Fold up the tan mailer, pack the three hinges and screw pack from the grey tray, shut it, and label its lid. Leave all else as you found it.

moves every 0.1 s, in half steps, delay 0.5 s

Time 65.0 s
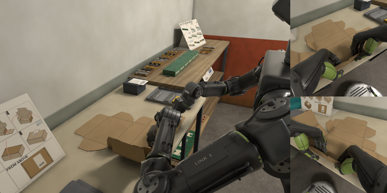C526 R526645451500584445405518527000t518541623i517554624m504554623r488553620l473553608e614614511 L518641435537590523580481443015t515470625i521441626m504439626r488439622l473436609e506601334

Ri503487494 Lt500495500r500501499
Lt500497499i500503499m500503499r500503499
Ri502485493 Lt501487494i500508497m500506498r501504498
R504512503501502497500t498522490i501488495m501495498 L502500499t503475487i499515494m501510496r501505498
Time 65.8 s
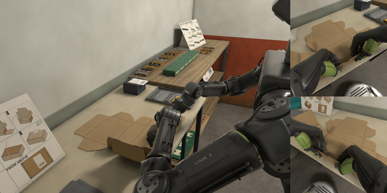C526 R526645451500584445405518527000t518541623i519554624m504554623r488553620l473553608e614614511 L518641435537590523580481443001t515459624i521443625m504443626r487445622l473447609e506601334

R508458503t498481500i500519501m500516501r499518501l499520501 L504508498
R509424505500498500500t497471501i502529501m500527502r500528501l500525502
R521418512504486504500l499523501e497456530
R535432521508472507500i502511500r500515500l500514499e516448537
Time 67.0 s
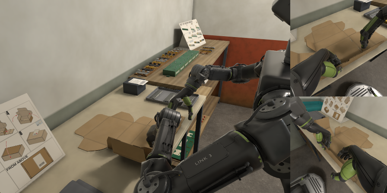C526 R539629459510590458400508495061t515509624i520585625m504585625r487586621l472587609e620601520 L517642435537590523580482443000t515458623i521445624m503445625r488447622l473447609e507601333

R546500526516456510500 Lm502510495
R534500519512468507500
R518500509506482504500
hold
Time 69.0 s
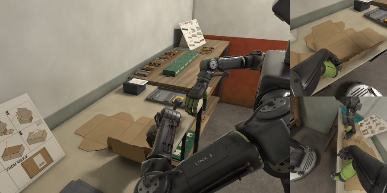C526 R561629474510599490429500430061t515509624i521585625m504585625r487586621l472588609e641584525 L517642435537590523580482443000t516458623i521445624m505445625r488447622l473447609e507601333

R434496528501500502500
R432494525 L505510497
R433492513
R434490497m500502500
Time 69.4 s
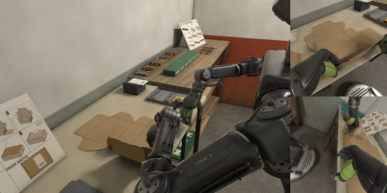C526 R554643476510599490429500429061t515509624i521585625m504585625r487586621l473588609e637592523 L517642435537590523580482443000t516458623i521445624m505445625r488447622l473447609e507601333

R441490476e437508489
R451490460
R467492447
R482496442
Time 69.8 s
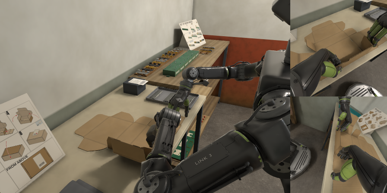C526 R539643482510599490429500429061t515509624i521585625m504584625r487586621l472588609e625598522 L517642435537590523580482443000t516458623i521445624m505445625r488447622l473447609e507601333

R500496446
R514498453
R523500462i501502500
R524500472
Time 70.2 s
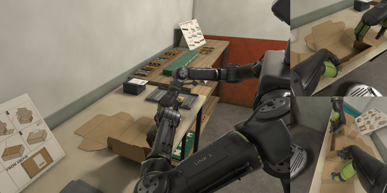C526 R527641476510599490429500429061t515509624i521584625m504586625r487586621l472588609e611601519 L517642435537590523580482443000t516458623i521445624m505445625r488447622l473447609e507601333

R517498485
Lt504469484r500506497
hold
hold
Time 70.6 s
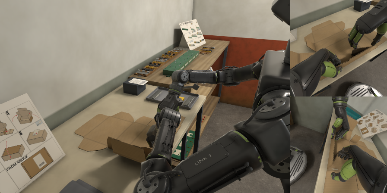C526 R528641465510599491429500430061t515509624i521584625m504586625r487586621l472588609e607603517 L517642435537590523580482443000t516458623i521445624m505445625r488447622l473447609e507601333

R491476509i501501500
R480452523i501501501
R477438549497498504500i501500501
R480438572495500509500
R474448591489500523500i500499499
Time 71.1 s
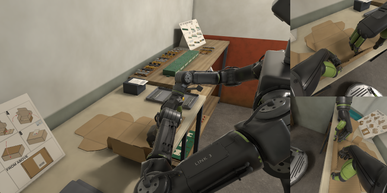C526 R530641463509599491429500430062t515509624i521586625m504586625r487586621l472588609e609603517 L518642435537590523580482443000t516459623i521446624m505446625r487447621l473447609e507601333

R463462601484498535500i499499499 L504504498498500501500
R453478604477498540500 L507484496503500510500
R447494600475500544500 L509460496510498520500e496490493
R443518584471498541500 L508444494513498527500
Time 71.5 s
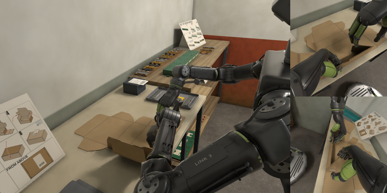C526 R527634466509599490429500429062t515509624i521587626m504586625r487586621l472588609e607600519 L517642435537590524580483443000t516459623i521446624m505446625r487447621l473447609e507601333

R443538569471498537500 L507442492513500527500
R448550548473498531500 L508448494512500523500
R459556529477498525500 L506452495511500522500
R468558516480498519500 L507456496510500520500
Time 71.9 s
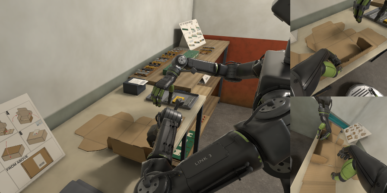C526 R518624489487597478433475430062t515509624i521585625m504586625r487586621l472588609e612599520 L518641435534591524580486442000t516458623i521445624m505446625r487447621l473447609e507601333

R477556503486498516500 L507454496511500522500
R487552491488500512500 L507456496510500520500
R496534491 L506472495506500513500t503471484i499517492m500511494
R500512496498500501500
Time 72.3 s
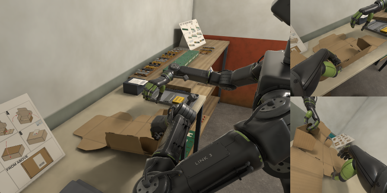C526 R506629503464584460443446438062t515509624i521585625m504586625r487586621l472588609e602607513 L519631434518593533581505442000t516458623i521445625m505446625r487448621l473447609e506599331

L504498498
hold
hold
hold
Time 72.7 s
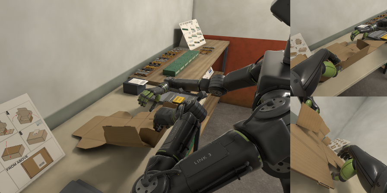C526 R499643505453570446454429447062t515509624i521585625m504586625r487586621l472588609e589609505 L519620434501591541579524443000t516457623i521444625m505446625r487448621l473447609e506599332

R504496498
R504494498 L499500498t501472485i497518492r501503499
hold
hold
R503498496
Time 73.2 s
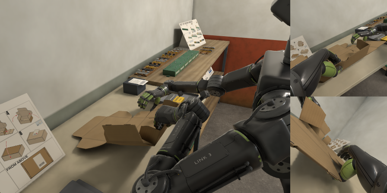C526 R499645505453569446454428448062t515509624i521585625m504586625r487586621l472588609e587609504 L520619434500591542578526444000t517457623i523444625m505446625r487449621l473447609e506599332

hold
R497498490
R488496475
R481498462
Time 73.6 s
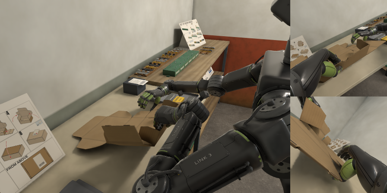C526 R499644505453569446454428448062t515509624i521585625m504586625r487586621l472588609e588609504 L519619434500591542578526444000t517457623i522444625m505446625r487449621l473447609e506599332

R479498457
R477498458e496506491
R479498461e494502492
R485496470e493504490 L504512498
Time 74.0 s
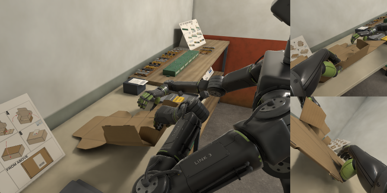C526 R498644504453569446454428448062t515509624i521585625m504586625r487586621l472588609e588609504 L519619434500591542578526444000t517457623i522444625m505446625r488449621l473447609e506599332

L507542496498500496500
L508564494496500493500e517522485
R502498499 L509572496496500493500e517522485
R501496497 L507570496496500491500e515520490
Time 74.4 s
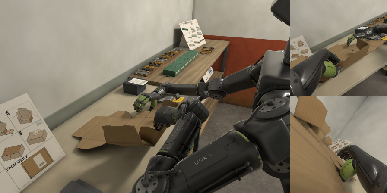C526 R493644495453570446454428448062t515509624i521585625m504586625r487586621l472588609e588612502 L519619434500591542578526444000t517457623i522444625m505446625r488448621l473447609e506599332

R500492496502500499500t499500501 L503560496494500487500
R501490497 L497544499489500483500
R501490497502500499500 L493524504488500479500
R500492496 L487510506488500475500
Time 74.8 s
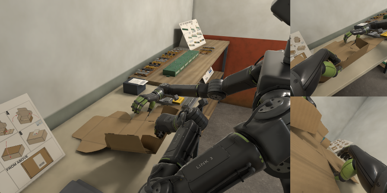C526 R491644492453569446454428448062t515508624i521585625m504586625r487586621l472588609e587613501 L521629433503591541579523443000t517457623i522444625m505446625r488449621l473447609e508602330

R500492496502500499500 L487506506487500473500
R500490496 L487506504485500474500
R498490496502500499500t501502500 L487508504484500472500
R498492496 L490510503488498477500
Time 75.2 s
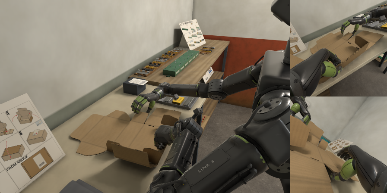C526 R491643492453570446454429447063t514507625i521585625m504586625r487586621l472588609e588613501 L521641433513593535581511442000t516457623i522444625m505446625r488449621l473447609e510605328

R498490496502500499500 L496510500494498487500
R501492497
Rt500502499
hold
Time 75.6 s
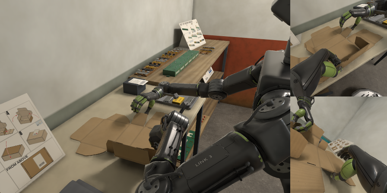C526 R491642491453571447453429447063t514507625i521585625m504586625r487586621l472588609e588613501 L518642434530592526581490442000t517458623i522445625m505446625r488449621l473447609e507601331

hold
Rt500502500
R492494493503504496500
R471488481507510492500
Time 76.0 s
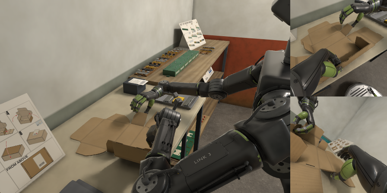C526 R490641491454572448453430446063t515508625i521585625m504586625r487586621l472588609e588612502 L517642435537590524580482443000t516458624i522445625m505446624r488450621l473447609e506600333

R462482468512512488500
R468476458519508484500 Lt500470484r500501500
R477478449522502480500t500503500
R478484442520500481500
R478498437516500483500
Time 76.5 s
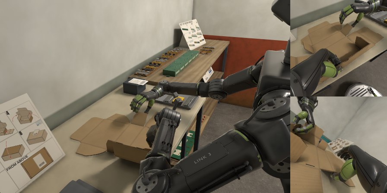C526 R490641490454573449452431446063t515508624i521585625m504586625r487586621l472588609e588613502 L517642435537590524580482443000t516458624i522445625m505446624r488450621l473447609e506600333

R479512439512500488500
R482524446507500492500e476496483
R486534458504500496500t501502501
R490534471
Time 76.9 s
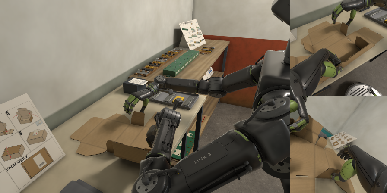C526 R483638483461583461441445441063t515508624i521585625m504586625r487586621l472588609e587610503 L517642435537590524580482443000t516458623i522445625m505446624r488449621l473447609e506600333

R495530480
R497508490502500499500
R499468494506500495500
R501434506508498494500
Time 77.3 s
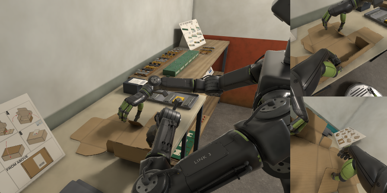C526 R479640470470590469436457436061t514509624i521585625m504586625r487586621l472588609e581608500 L517642435537590524580482443000t516458623i522445625m505446624r488449621l473447609e506600333

R505422529506492495500t500499500
R512428552501486497500 L507498496495500494500
R516436573497482504500t500498499 L513472494489500483500e486476512
R519454573491486509500 L526446489487502473500e479462512
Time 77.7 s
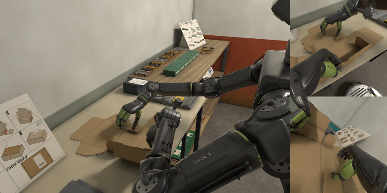C526 R477646466471591471436459435060t515510625i521585625m504586625r487586621l472588609e579609497 L517642435537590524580482443000t516458623i522445625m505446624r488449621l473447609e506600333

R520482555486498512500 L546438480485502470500r501503499
R518502536487506511500 L557446472485500470500
R510504515 L557456472486500471500
R503500501498502501500 L543468479489502478500
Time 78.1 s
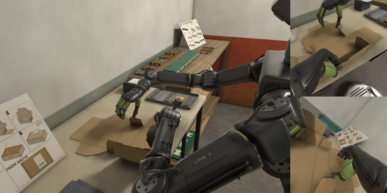C526 R478631472476593473438464430061t515510625i521585625m504586625r487586621l472588609e577601502 L518641434538590522580480444000t516458623i522445625m505446625r487449621l473447609e506599334

L521484488
L504494496498500496500
hold
hold
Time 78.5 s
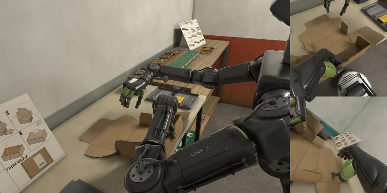C526 R481627484470589465444454432062t515508624i521585625m504586625r487586621l472588609e579600505 L526630430556582513574458447000t516458623i522445625m505446625r488448621l473447609e502593335

R505530497500498500500
R505564497500494500500 L502500499499500498500
R505578497500494500500
R504570498500496500500
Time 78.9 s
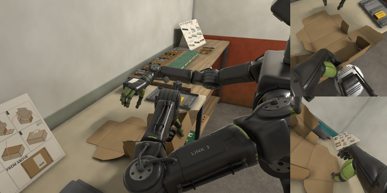C526 R481627484470588464443453432062t515508624i521585625m504586625r487586621l472588609e580600505 L532626427563577509569450448000t516458623i522445625m505446625r488448622l473447609e502591336

R504560498
R503548496
R504526498
R502508499
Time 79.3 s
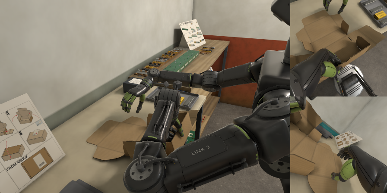C526 R482634484471588463444453431062t515508624i521585625m504586625r487586621l472588609e579602503 L532626427563577509569449449000t516458623i522445625m505446625r488448622l473447609e502591336

hold
Rt499498501
Rt499497501
R504504498t498497501
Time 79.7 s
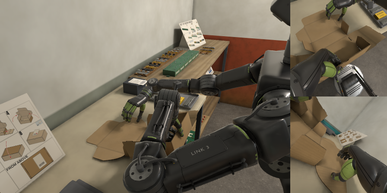C526 R482648484471588462446453430062t515508624i521585625m504586625r487586621l472588609e576605498 L532626427563577509569449449000t516458623i522445625m505446625r488448622l473447609e502592336

R504508498
Rt498496500
hold
Rt497495499
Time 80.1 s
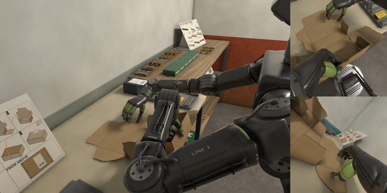C526 R482648484471588463446453430060t516510624i521585625m504586625r487586621l472588609e575605497 L532626427563577509569449449000t516458623i522445625m505446625r488448622l473447609e502592336

Rt497494499
L498494501498500496500
Rt497494500 L479474512496500491500
Rt497494500 L458452523492500484500
Rt497494500 L443442528493500486500
Rt498493500 L434444533495500489500
Rt500493500 L427452538496500491500i498518491
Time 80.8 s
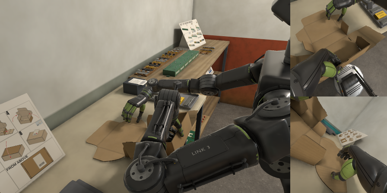C526 R482648484472588463446453430060t516510624i521585625m504586625r487586621l472588609e575605497 L532626427563577509569449449000t516458623i522445625m505446625r488448622l473447609e502592336

L422462541496500493500
Rt501493500 L421476544496500493500t501471485i497518492r500503499
R504508500500500500500t502493500 L419488544496500491500i494516493m500507496
L419500544493500486500
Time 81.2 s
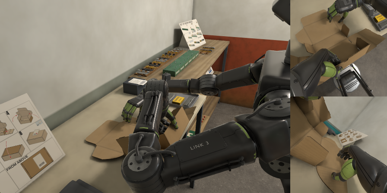C526 R482648484471588463446453430061t514510624i521585625m504586625r487586621l472588609e575605497 L526619430569572507565442451000t516458623i521445625m505447624r488449621l473447609e500587341

Rt503494500 L425508542490500480500
L439516535489500478500i495519491m499506497
Rt503494500 L453520528489498478500
Rt504495500 L475518517491498487500
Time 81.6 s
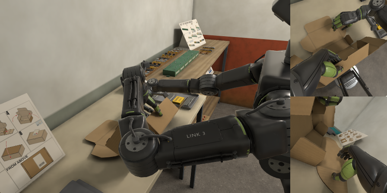C526 R482648484471588463446453430061t513509624i521585625m504586625r487586621l472588609e575605497 L509610438574567503560435453000t519459624i527445625m505450623r488452620l473447609e497582352

Rt506496501 Li492516492m501503498
Rt506497501 L501506506501500502500
Rt507498501 Li492518490
hold
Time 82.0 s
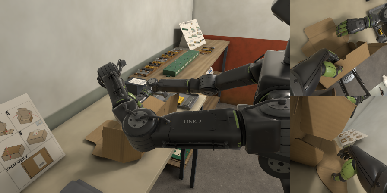C526 R481648484471589464446454430063t513508624i521585625m504586625r487586621l472588609e575605497 L493610447583555498550424458000t519458624i525444626m505449623r488453620l473447609e499578369

R506510499t508492500i500505500m500505500r500505500l500505499
R511490508t509479497i500517500m500517500r500517500l500514494e508494512
R519466520t510473495i500519499m500519500
R531448545494504496500t506477493m500514500l500511495 Lt496470485i491518491r500502499
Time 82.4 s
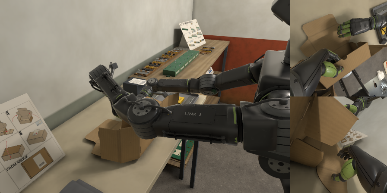C526 R481648484471589464446454430064t512506624i521585625m504586625r487586621l472588609e575604497 L490611448587549496544419462000t519459624i525444625m504450623r488453620l473447609e501576377

R544438565489508492500t498495499r500507500l500504498
R547444573488510488500t494505502l500502499 L519496488504500509500
R545454567487512487500t494508504 L539492479509500518500i492519491r501503498e485516425
R543462564487514487500 L552490470512498523500e483516412
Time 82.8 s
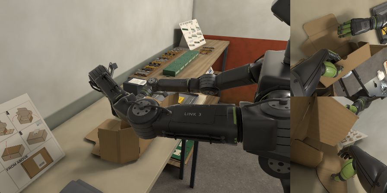C526 R482647485472589464446454429078t516500625i521593626m504592625r487593622l472594607e576604498 L489611448587549497544419461000t520459624i528445625m505449623r488452620l473447609e501576377

R546470562484522481500 L563494464512498525500t497471485i494520490m500505498r501505497e490518409
R549480563479532475500 L570500461516500528500
R550488560477538471500 L561524465513500522500
R548492557477542471500e559496529 L546556475507500514500t500471485i499519491r502507496
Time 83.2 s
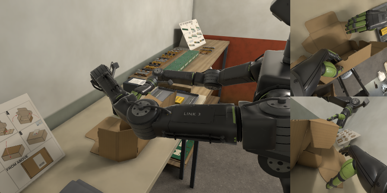C526 R490636498475588460440453435096t518482621i521605624m504606626r487607622l472604603e583601507 L491611449586552497546421460000t519459624i527445625m505449623r487451621l473447609e500577374

R548500552475544472500e567496527 L528568484504500509500
R547504546473546473500 L512560492
R548512530472546476500 L504538494
R552518510471548483500
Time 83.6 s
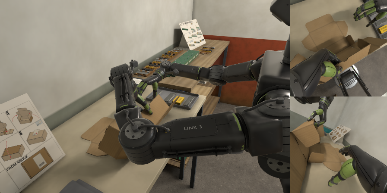C526 R498630510479586454426455449096t515487623i521605624m504606626r487607622l472604602e592599514 L502611443576565502559433455000t515458623i521445625m505447624r487450621l473447609e497581355

R552524492471550487500
R551526481473548491500
R543524479479540493500
R531518482482530495500
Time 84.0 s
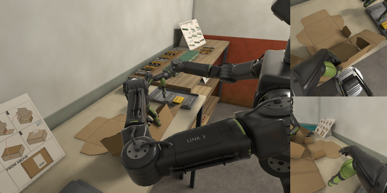C526 R510630523480580444406469489096t515487623i521605624m504606626r487607622l472604602e607599519 L510623439569573507565443450000t515459624i521446624m504448624r488451620l473447609e499588347

R517510489490518498500 Lt500469484i499517492m500505498
hold
R501498497
R501498497500500500500 L501500497i503515493
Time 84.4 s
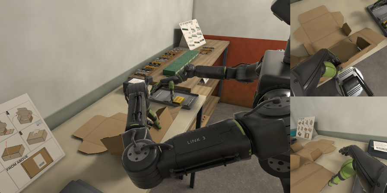C526 R519634524468572438405480525096t515487623i521605624m504606625r487607622l472604602e630600521 L510625439569572507565443450000t515459624i521446624m504448624r488451620l473447609e499589347

hold
hold
Rt500499499i500503499
Rt500492497i500510496m500506497r500502498l500501499
